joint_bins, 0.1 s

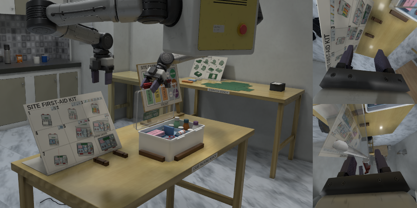R joints 66 33 -98 106 96 -39 129, 402 2 302, -19 68 -71, -95 -32 -5, 50. L joints 80 54 -102 121 74 -76 10, 420 234 348, 0 0 -100, -87 -50 0, 57. Torso joints 577. Base. Camera -896 827 588, 81 -54 -23, -55 -83 3

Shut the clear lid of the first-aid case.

127 134 121 140 103 138 141 135 128 128 128 128 128 128 128 154 128 128 128 128
